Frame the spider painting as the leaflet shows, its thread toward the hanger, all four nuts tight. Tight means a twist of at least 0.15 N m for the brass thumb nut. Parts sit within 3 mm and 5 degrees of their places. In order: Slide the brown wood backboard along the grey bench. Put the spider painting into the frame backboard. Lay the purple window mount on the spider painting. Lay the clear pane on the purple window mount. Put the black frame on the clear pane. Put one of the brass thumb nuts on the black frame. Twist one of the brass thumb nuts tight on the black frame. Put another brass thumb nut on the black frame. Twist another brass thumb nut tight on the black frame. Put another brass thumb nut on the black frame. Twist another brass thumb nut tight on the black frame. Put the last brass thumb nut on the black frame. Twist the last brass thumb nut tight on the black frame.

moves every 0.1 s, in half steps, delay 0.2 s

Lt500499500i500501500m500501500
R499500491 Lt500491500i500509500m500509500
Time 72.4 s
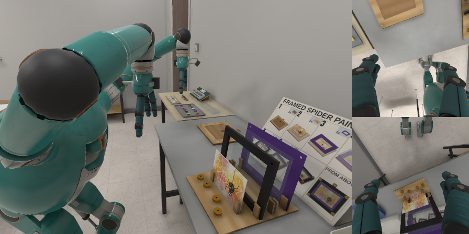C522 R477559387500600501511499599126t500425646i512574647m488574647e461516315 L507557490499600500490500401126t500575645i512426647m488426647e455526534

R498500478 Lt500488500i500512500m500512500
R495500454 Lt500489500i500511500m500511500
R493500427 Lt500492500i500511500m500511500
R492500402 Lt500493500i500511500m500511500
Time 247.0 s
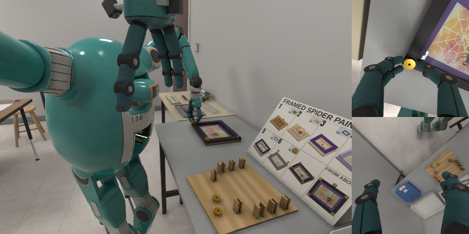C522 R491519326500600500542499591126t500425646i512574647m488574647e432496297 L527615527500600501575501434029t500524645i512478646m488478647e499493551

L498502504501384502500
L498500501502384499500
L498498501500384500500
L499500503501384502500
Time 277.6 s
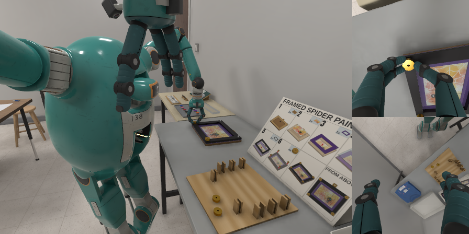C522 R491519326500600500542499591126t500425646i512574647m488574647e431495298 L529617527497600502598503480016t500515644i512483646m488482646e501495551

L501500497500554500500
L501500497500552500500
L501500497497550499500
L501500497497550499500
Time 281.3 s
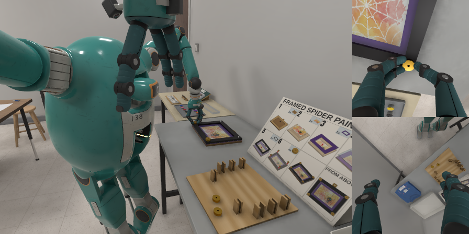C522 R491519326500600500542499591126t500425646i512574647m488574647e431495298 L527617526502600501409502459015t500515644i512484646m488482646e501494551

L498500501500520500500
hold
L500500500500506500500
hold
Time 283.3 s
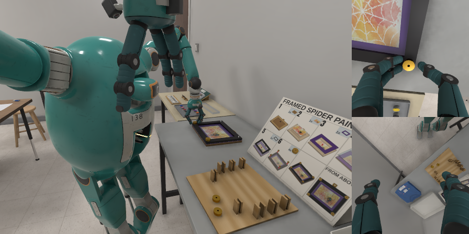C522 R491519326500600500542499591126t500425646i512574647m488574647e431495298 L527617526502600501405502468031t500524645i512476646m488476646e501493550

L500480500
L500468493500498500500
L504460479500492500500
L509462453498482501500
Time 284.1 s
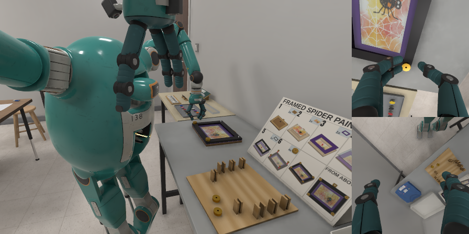C522 R491519326500600500542500591126t500425646i512574647m488574647e431495298 L529606513502600501412502452031t500524645i512476646m488476646e501492550

L521500365501448502500
L517498366500446500500e581640460
L511498364500446500500e584632435
L505500361500446500500e583624410
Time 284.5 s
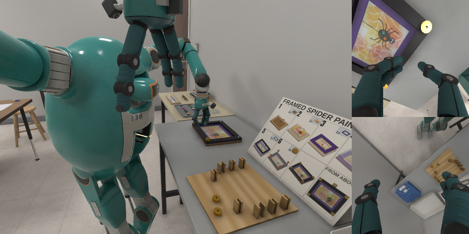C522 R491519326500600500542500591126t500425646i512574647m488574647e432496298 L534606484501600501436501423031t500524645i512476646m488476646e516521547

L500500362500446500500
L496500362499446503500
L495500360499446503500
L495500360500446500500
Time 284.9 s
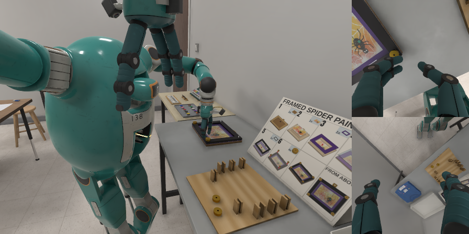C522 R491519326500600500542500591126t500425646i512574647m488574647e431495298 L535606455501600501472501404031t500524645i512476646m488476646e533545524

L494500363500446500500
L494500363500448500500
L496500362500448500500
L494500363500446500500e503504362
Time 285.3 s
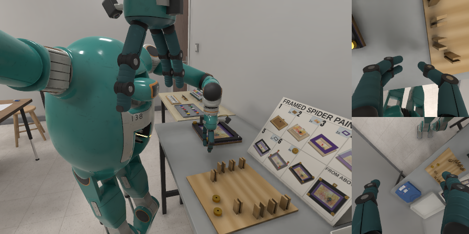C522 R491519326500600500542500591126t500425646i512574647m488574647e431495298 L534606425500600501512501401031t500524645i512476646m488476646e540556494

L494500363500446500500e497488368
L496498362497446499500
L496500362497446499500
L496504371500450500500
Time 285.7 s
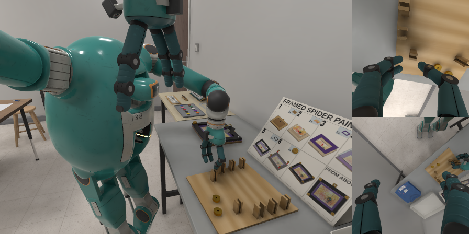C522 R491519326500600500542500591126t500425646i512574647m488574647e431495298 L533606395499600502549502413031t500524645i512476646m488476646e538556464

L497508383500456500500
L497518410497466499500
L500526442497476499500
L503528470497488499500
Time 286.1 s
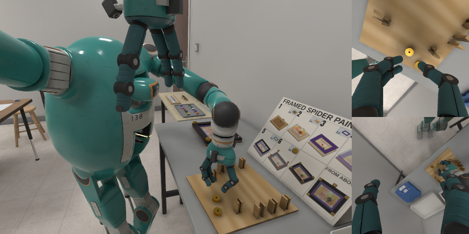C522 R491519326500600500542500591126t500425646i512574647m488574647e431495298 L533608368498600502576503436031t500524645i512476646m488476646e529552440

L502522487497496499500
L501514497
hold
L501502502
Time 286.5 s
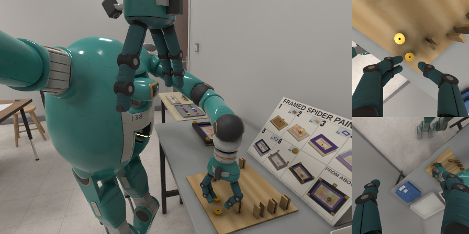C522 R491519326500600500542500591126t500425646i512574647m488574647e431495298 L533613362498600501582502442031t500524645i512476646m488476646e526553436

hold
hold
hold
L501510502502500499500
L501522502
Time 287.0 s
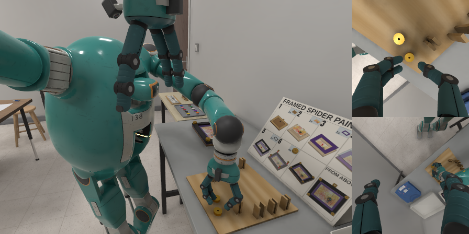C522 R491519326500600500542499591126t500425646i512574647m488574647e431495298 L533613363499600500581501442031t500524645i512476646m488476646e526553436

L501534502501500497500
L501538502
L500530500
L500518500
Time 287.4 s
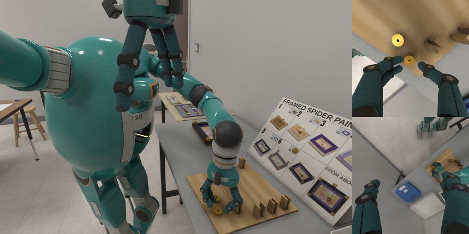C522 R491519326500600500542499591126t500425646i512574647m488574647e431495298 L533619363500600501581501442031t500524645i512476646m488476646e524555436

L500510500502500499500
hold
hold
Lt500497500i500504500m500504500
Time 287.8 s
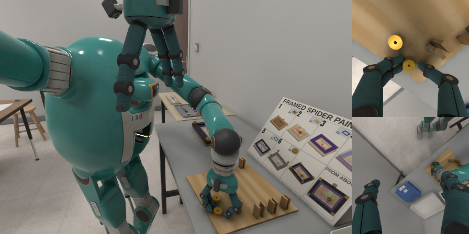C522 R491519326500600500542500591126t500425646i512574647m488574647e431495298 L533622363500600502581501442031t500524645i512476646m488476646e523556435

Lt500491500m500510500
Li500505500
Lt500496500i500505500m500505500
Lt500502500i500505500m500499500
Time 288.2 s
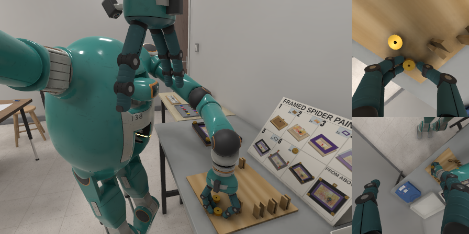C522 R491519326500600500542499591126t500425646i512574647m488574647e431495298 L533622363501600502581501442020t500518645i512480646m488482647e523556435

Li500505500
Lt500493498i500503499m500505498
Lt500486495i500506497m500510497
Lt500488496i500504498m500508498
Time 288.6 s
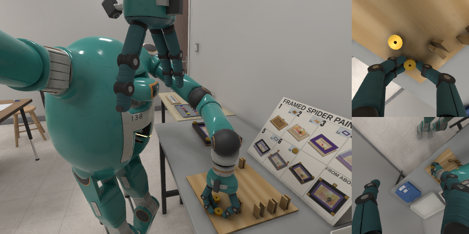C522 R491519326500600500542499591126t500425646i512574647m488574647e431495298 L533622363501600502581501442020t500520645i512484647m488482646e523556435

Lt500489496i500506497m500509497
Lt500489496i500508497m500510497
hold
hold
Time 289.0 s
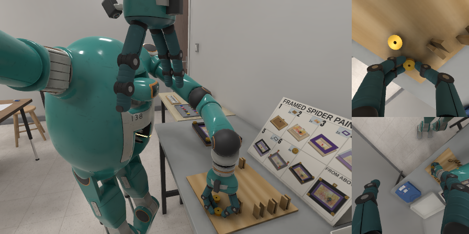C522 R491519326500600500542499591126t500425646i512574647m488574647e431495298 L533622363501600502582501442017t500517645i512483646m488483646e523556435

L500490500
L500476500
L501456502
L502444508500496500500
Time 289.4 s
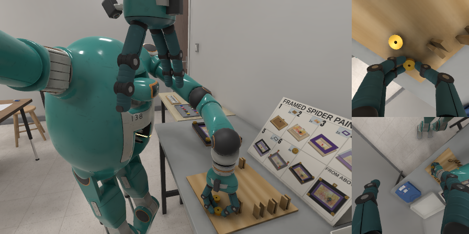C522 R491519326500600500542499591126t500425646i512574647m488574647e431495298 L533620363501600502582501442017t500517645i512483646m488483647e524555435

L512444528500484500500
L524452551500470500500e533504550
L537470580500454500500m500511496
L547488605500440500500t500487495i500509497m500512496
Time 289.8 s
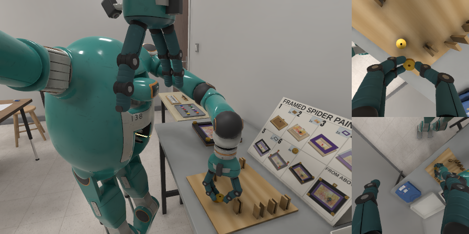C522 R491519326500600501542499591126t500425646i512574647m488574647e431495298 L536608369501600502588500452017t500517645i512483646m488483647e530553442

L554498619500430500500t500485494i500511496m500513495
L556500623500428500500m500514495e532514618
L557502624500428500500t500485494e524506621
L555502626501428502500e512508617
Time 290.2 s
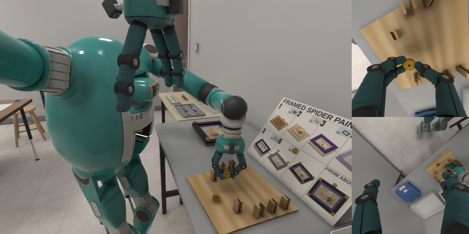C522 R491519326500600501542499591126t500425646i512574647m488574647e431496298 L547607393501600501600499499016t500516645i512483646m488483646e538558466

L555502626501426502500e499510613
L554504624500426500500
L557502624500428500500
L554502624500428500500
